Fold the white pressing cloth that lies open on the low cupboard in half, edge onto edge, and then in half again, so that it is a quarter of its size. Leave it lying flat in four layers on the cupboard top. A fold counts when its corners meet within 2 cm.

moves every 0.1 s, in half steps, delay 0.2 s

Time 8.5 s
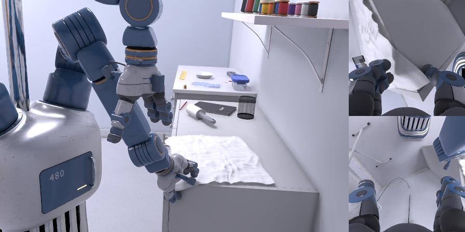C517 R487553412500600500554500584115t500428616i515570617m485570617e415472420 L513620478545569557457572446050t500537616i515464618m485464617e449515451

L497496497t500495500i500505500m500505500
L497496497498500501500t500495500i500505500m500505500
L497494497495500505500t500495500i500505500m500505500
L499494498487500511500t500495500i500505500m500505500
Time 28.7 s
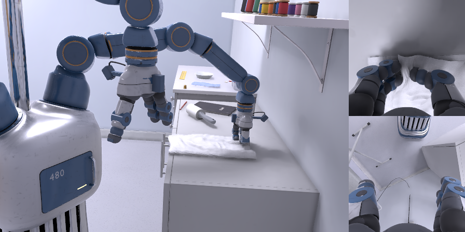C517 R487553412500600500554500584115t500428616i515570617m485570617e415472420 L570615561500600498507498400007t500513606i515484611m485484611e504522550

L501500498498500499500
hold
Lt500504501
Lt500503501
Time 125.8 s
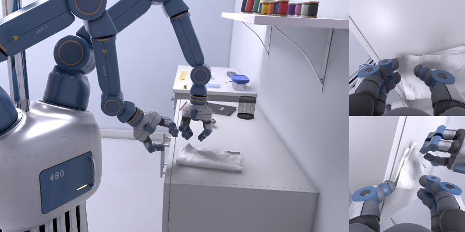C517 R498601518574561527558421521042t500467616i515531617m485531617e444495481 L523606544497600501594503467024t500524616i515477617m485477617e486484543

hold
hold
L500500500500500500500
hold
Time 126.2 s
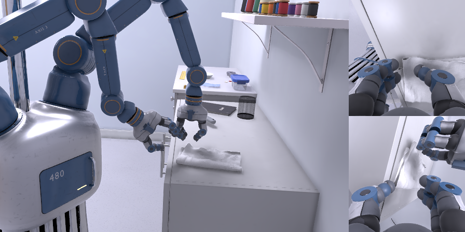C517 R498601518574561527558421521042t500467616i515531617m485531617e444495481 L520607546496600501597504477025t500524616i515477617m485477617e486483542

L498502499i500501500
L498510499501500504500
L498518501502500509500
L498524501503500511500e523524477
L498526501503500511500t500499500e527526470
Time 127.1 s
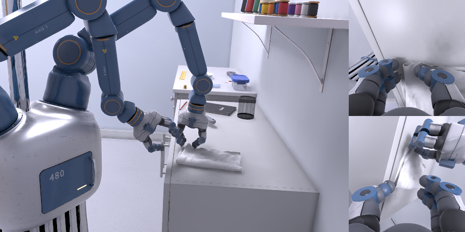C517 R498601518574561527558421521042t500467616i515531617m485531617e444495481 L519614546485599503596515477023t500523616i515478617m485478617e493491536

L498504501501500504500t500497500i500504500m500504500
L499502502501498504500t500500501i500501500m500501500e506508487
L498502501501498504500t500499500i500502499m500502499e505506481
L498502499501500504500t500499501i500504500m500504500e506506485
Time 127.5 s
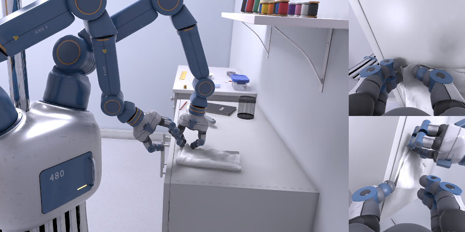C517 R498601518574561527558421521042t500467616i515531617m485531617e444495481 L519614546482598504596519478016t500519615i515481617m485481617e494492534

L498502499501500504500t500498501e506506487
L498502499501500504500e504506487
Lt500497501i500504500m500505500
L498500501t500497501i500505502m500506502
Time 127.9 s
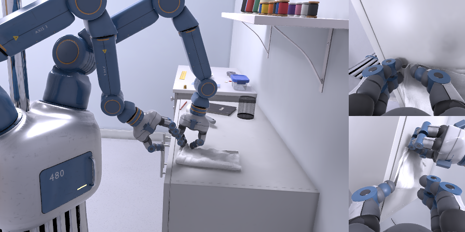C517 R498601518574561527558421521042t500467616i515531617m485531617e444495481 L519614546479598505595522478010t500516615i515483617m485483617e495493531

L498500501499500498500t500497501i500506503m500506503
L498500501500500494500t500496501i500507502m500507501
L498498501500500494500t500496501i500508499m500507499
L500498500499500496500t500496501m500507498
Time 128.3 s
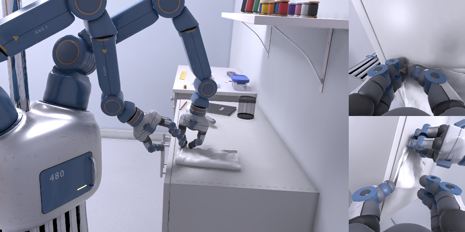C517 R498601518574561527558421521042t500467616i515531617m485531617e444495481 L518614546481598504595520478003t500512616i515487621m485488621e495493531

L500500500499500498500t500495500
Lt500494500i500503499
hold
Lt500496499
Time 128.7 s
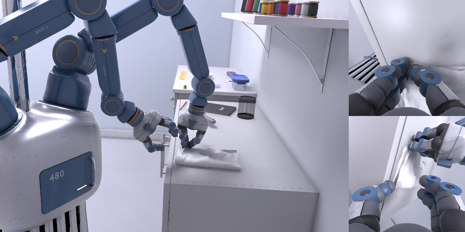C517 R498601518574561527558421521042t500467616i515531617m485531617e444495481 L518614546483598504596518478000t500508617i515493619m485493619e494492532

Li500502499
Lt500497498i500499501m500498501
L500498500501500498500t500495497i500501500m501500500
L501492498499500489500t500492496i500503499m500503499
L501484496497500482500t500492495i500505498m500504498
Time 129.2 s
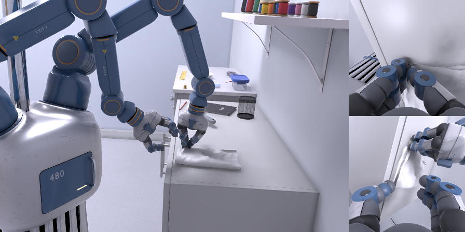C517 R498601518574561527558421521042t500467616i515531617m485531617e444495481 L518614546483599504596517478000t500505617i515492620m485492620e494492532

L504478495495502482500
L506474493496502486500
L508470492499504496500m501504498
L510468488501506504500i499504498
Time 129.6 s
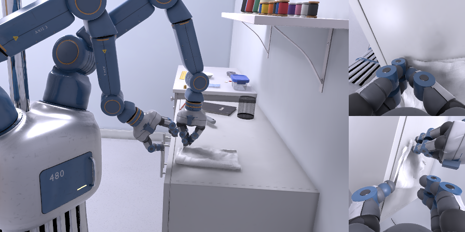C517 R498601518574561527558421521042t500467616i515531617m485531617e444495481 L519610545496600501597505477000t500503616i516493619m484494619e489486535

L510468486504506509500
L510470488503506511500t500504501i499498501m501498501
L508476492501504511500t500505500
L505482495502502507500t500503500i499499501
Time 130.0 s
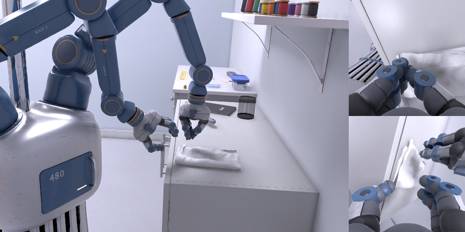C517 R498601518574561527558421521042t500467616i515531617m485531617e444495481 L521603542490599503596510472000t500504616i516494619m484494619e487483531

L503490497t500500499i499501500m501501500
Lt500498498i499502499m501502499
L498500499499502502500t500496497i499504498m501504498
Lt500497498i500503499m501502499
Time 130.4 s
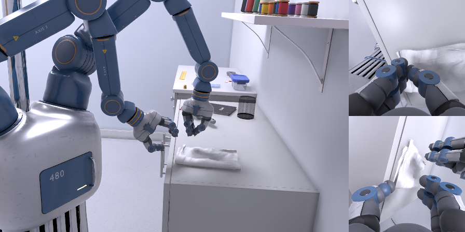C517 R498601518574561527558421521042t500467616i515531617m485531617e444495481 L522600542487599504595513471000t500506615i516493619m484493619e487482530

L500500500500500500500t500499500i500499500m501500500
Lt500501501m501499501
Lt500499500m501500500
Lt500500499i499500500
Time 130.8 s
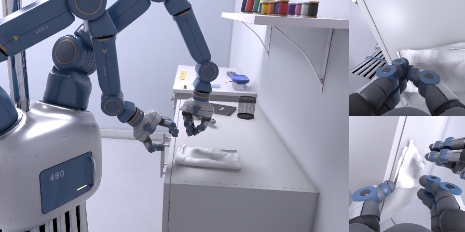C517 R498601518574561527558421521042t500467616i515531617m485531617e444495481 L522600541486599504595514471000t500506615i516494619m484493619e487483530

L497504503499502498500t500505500i499496501m500496501
L496508507t500515501i499487501m500487501
L493510509499502496500t500520501i499482500m500481500
L492512508497504495500t500519501i500483500m500482499
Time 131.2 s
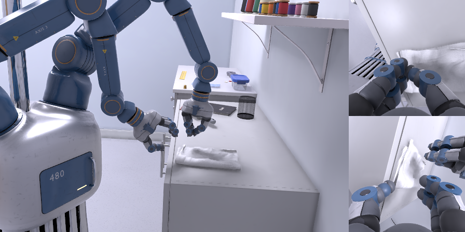C517 R498601518574561527558421521042t500467616i515531617m485531617e444495481 L522601542488599504595513470000t500510615i515491619m484492620e487483531

L492512508497506495500t500512500i500484500m500488497
L493512510500506494500i500492499m500491499
L493514510500504494500m500494499
L493514509497504495500
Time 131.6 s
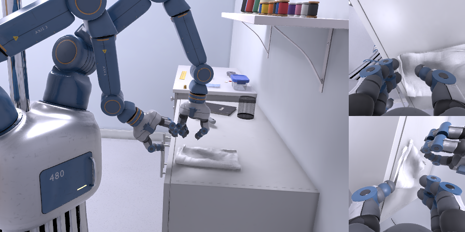C517 R498601518574561527558421521042t500467616i515531617m485531617e444495481 L520604544492600503594509466029t500527616i515474619m484477617e487483533

L491514510497504495500i500499499
L492514508499504496500
L494518507499502496500
L496522505499502498500
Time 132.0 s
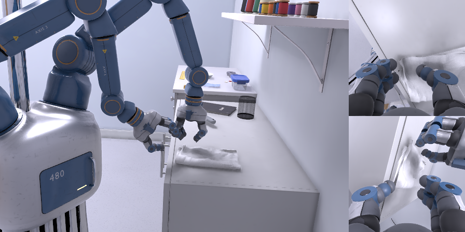C517 R498601518574561527558421521042t500467616i515531617m485531617e444495481 L519608546496600502593505463033t500528616i515473617m484473617e488484536

L497526503
L499526502t500499500
L502522499i500501500m500501500
L502518499t500497500i500503500m500503500
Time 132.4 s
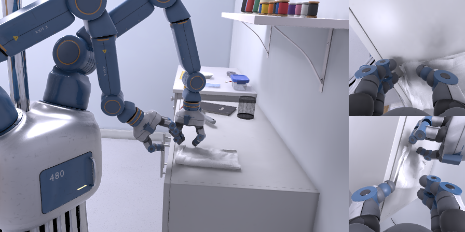C517 R498601518574561527558421521042t500467616i515531617m485531617e444495481 L518613547497600501593503463033t500528616i515473617m484473617e491488538

L502510499t500498499i500502499m500502499
L502508499501500502500t500493498i500506498m500506498
L504506499501500504500t500497501i500504500m500504500
L502506499503500505500
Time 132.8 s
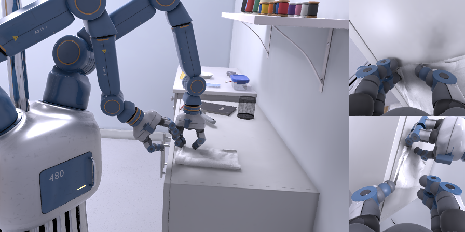C517 R498601518574561527558421521042t500467616i515531617m485531617e444495481 L519615546497600501593503463026t500524615i515475617m484475617e492489537

L502504499503500505500t500499502i500503501m500503501
L502504499t500498501i500504500m500504500
L502506499501500504500t500497501i500505500m500505500
L502506499500500506500t500498501i500505500m500505500
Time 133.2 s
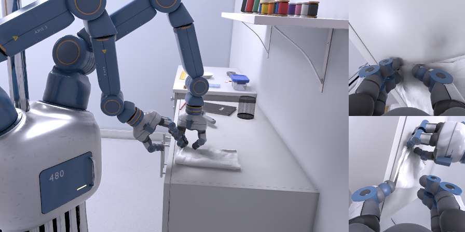C517 R498601518574561527558421521042t500467616i515531617m485531617e444495481 L520615546495600502593505463018t500519615i515479617m484479617e493490535

L502504499t500498501i500505500m500505500
L502504499503500505500t500498501i500505500m500505500
Lt500498501i500506501m500506501
L500504500t500495497i500507496m500507496
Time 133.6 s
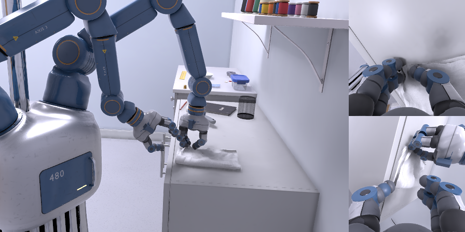C517 R498601518574561527558421521042t500467616i515531617m485531617e444495481 L522615545492600503592508463008t500515614i515484618m484484618e494491534

Lt500487491i500514491m500514491
Lt500485490i500515490m500515490
Lt500490494i500509495m501510494
L500500500t500495497i500504498m502507496
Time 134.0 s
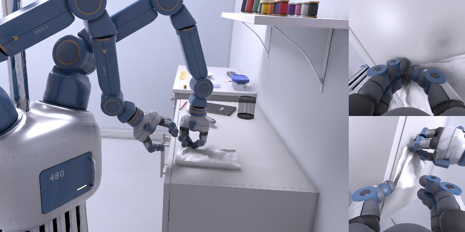C517 R498601518574561527558421521042t500467616i515531617m485531617e444495481 L522616545492600503592509463000t500506610i515494612m483492614e494492533

Lt500497498i500502499m502506497
Lt500498499i500501499m502505497
Lt500499500i499500500m502503498
Lt500500501i499499501m502503499
Lt500501501m502502499
Lm502501499
L500498500499500498500t500501501i500500501m502501500
L501496498498500493500
L499494498496500491500
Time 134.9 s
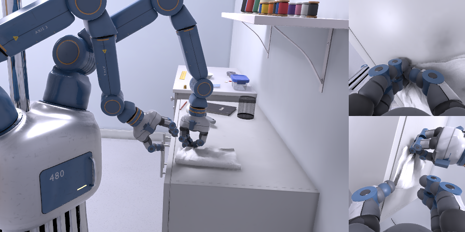C517 R498601518574561527558421521042t500467616i515531617m485531617e444495481 L522616545492600503592509463000t500507612i516493614m482492615e494492534

L499492498496500491500i499500500
L501488498496500493500
L503484497497500495500
L504480495m502501500
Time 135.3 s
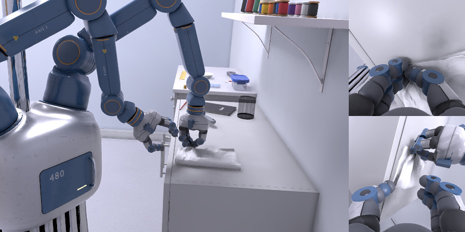C517 R498601518574561527558421521042t500467616i515531617m485531617e444495481 L522614545498600501593502463000t500508612i516493615m483492616e492489537

L504478493501500502500i500500501
L507474491503500505500
L507472490502500507500e491488487
L507470490504500509500m501502500e493490488
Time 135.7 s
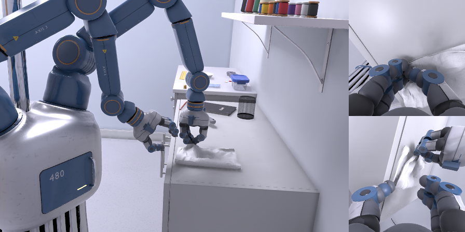C517 R498601518574561527558421521042t500467616i515531617m485531617e444495481 L523610544498600501593502463000t500508612i516493615m484492616e490486534

L505474489504500509500
L505480491502500507500
L504486495503500505500
L503492497
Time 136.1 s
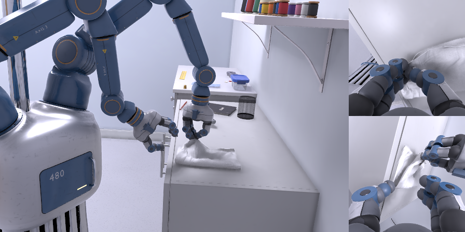C517 R498601518574561527558421521042t500467616i515531617m485531617e444495481 L524604541492600503592508463000t500508613i516493616m484492617e488484532

hold
hold
hold
Re506502485
Re514506471
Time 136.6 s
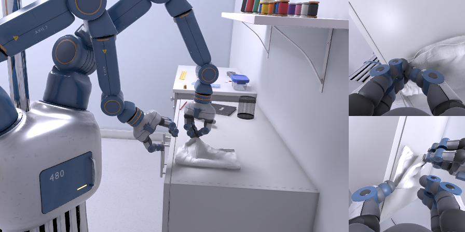C517 R498601518574561527558421521042t500467616i515531617m485531617e444495481 L525602541491599504592510463000t500508613i516493616m484493617e488484531

R500500500500502500500t500502500i500497500m500497500e516508471 L500498500499500502500
R507504504501510498500i500498500m500498500e509512498 L502496499501500504500
R516506509499518496500t500507498i500494498m500494498e501516527 L503494497503500505500
R523508513499524496500t500501500i500499500m500499500e494520544 L505492495504500507500
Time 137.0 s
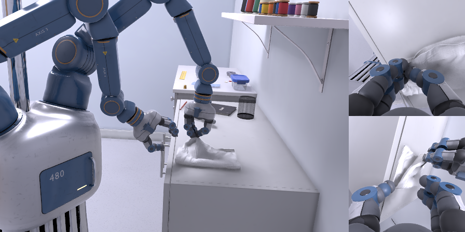C517 R498601518575561526558421520040t500468616i515530617m485530617e446497477 L525602540490599504592511463000t500508613i516493616m484493617e488484531

R526510511499530496500t500505499i500495499m500495499 L506490493504500509500
R528512512502532494500t500498501i500502501m500501501 L506490493504500509500
R527510514502532494500t500499501i500501501 L506490493504500507500
R525512513500530494500 L506490493504500507500
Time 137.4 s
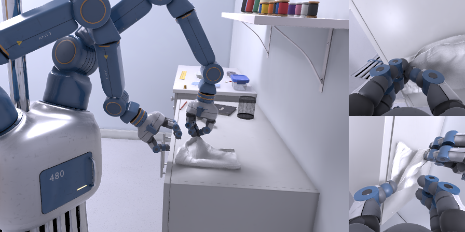C517 R503604521580559510558419508033t500472615i515527617m485527617e445502488 L526600539484598507591517463000t500508613i516493616m484493617e489485528

R523510513500528494500e503536526 L504490493502500509500
R518508509501522496500e510532509 L505492495502500507500
R513506506501516498500e510524501 L503496497503500505500
L501498498
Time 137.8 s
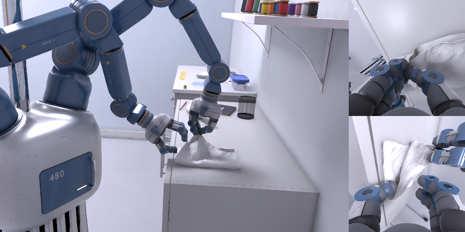C517 R509606524583555492555417495036t500470616i515528618m485528617e445510494 L528598538478597509590524464000t500508613i516493616m484493617e490486525

hold
R500498500
hold
hold
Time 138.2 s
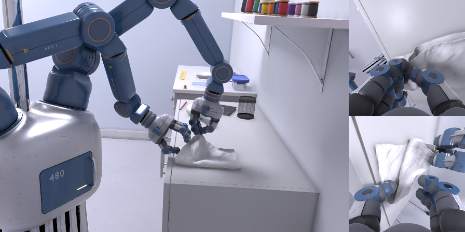C517 R510607524583555488554416492036t500470616i515529618m485528617e446511494 L528598537476597510590526464000t500508613i516493616m484493617e491487525

hold
R500502494501496498500
R499504487499492498500
R500504484499490498500
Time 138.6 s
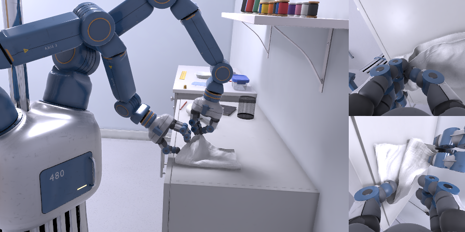C517 R510607524583555489554416493036t500470616i515529618m485528617e446511493 L528598537476597510590525464000t500508613i516493616m484493617e491487525

R502504484501488498500
R507502483500488500500
R509502484499486502500
R511502484499486502500
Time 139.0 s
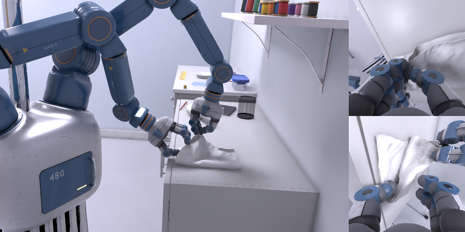C517 R511608521585553496553415497036t500470616i515529618m485528617e448510490 L528598537476597510590525464000t500508613i516493616m484493617e491487525

R513502485500486500500
R512504487502486501500
R510504488501488502500
R507506490
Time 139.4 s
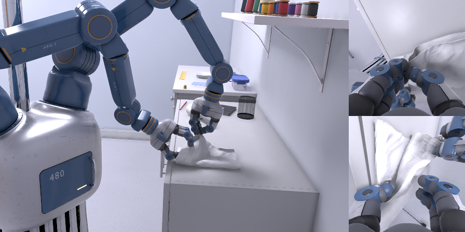C517 R514608517584554505554416503036t500470616i515529618m485528617e450510484 L528598537476597510590525464000t500508613i516493616m484493617e491487525

R507506491499496502500
R505506495
R502504499499500502500
hold
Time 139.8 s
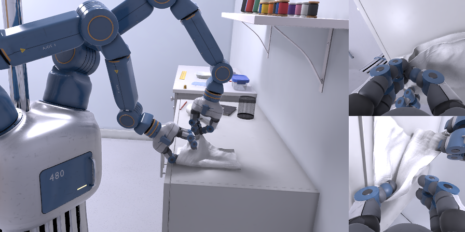C517 R515610515583555509555417506036t500470616i515529618m485528617e451510482 L528598537476597510590525464000t500508613i516493616m484493617e491487525

hold
Rt500499500 L496504501
L490510499500498500500
R500500500 L488514499500496500500
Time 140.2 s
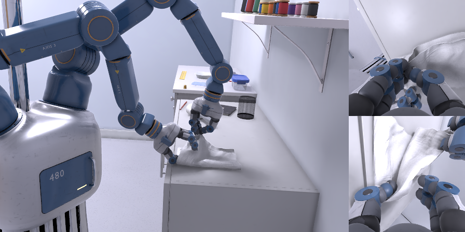C517 R516610515582556508556417506035t500471616i515529618m485528617e451510482 L528598537477597510590525464000t500508613i516493616m484493617e491487525

Rt500498500 L486516498500496500500
L486516498500496500500
L486518498500496500500
Rt500498501 L488520499500496500500
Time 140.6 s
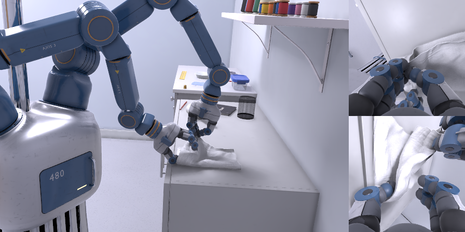C517 R516610515582556508556417506035t500471615i515529618m485528617e451510482 L525601537476597509591526466000t500508613i516493616m484493617e491488524

L488518497500496500500
Rt500498501 L490518497500494500500
L490516497
L492514498498496499500e505508489
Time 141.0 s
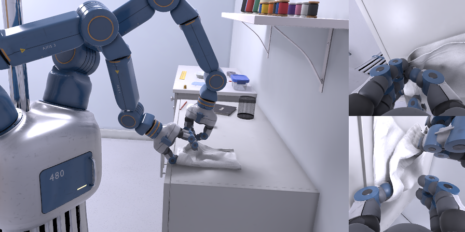C517 R516610515582556508556417506036t500470616i515529618m485528617e451510482 L523606537476597508592526469000t500508613i516493616m484493617e493490524

L496510499e504508487
hold
hold
hold
